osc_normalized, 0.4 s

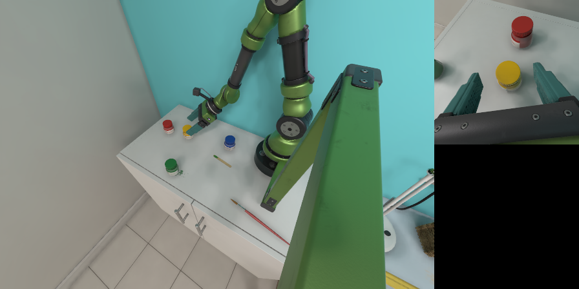R 374 63 71, 61 42 -67, 57 -82 0, 80. Camera 19 434 542, 33 -55 -77, -86 -51 0

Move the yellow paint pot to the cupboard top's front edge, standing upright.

[0.101, 0.073, -0.193, 0.000, 0.000, 0.000, -0.39]
